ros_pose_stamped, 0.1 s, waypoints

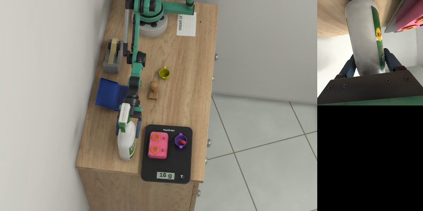R 553 -3 84, 94 -1 -34, 0 100 -1, 56. Camera 1365 193 1698, -50 -6 -86, -12 99 1
pose: {position: {x: 0.5526, y: -0.0028, z: 0.0837}, orientation: {x: 0.000, y: 0.820, z: -0.004, w: 0.572}}
gripper: {position: 0.0559}

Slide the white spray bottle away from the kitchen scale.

pose: {position: {x: 0.5528, y: -0.0236, z: 0.0847}, orientation: {x: 0.000, y: 0.821, z: 0.002, w: 0.571}}
gripper: {position: 0.0521}
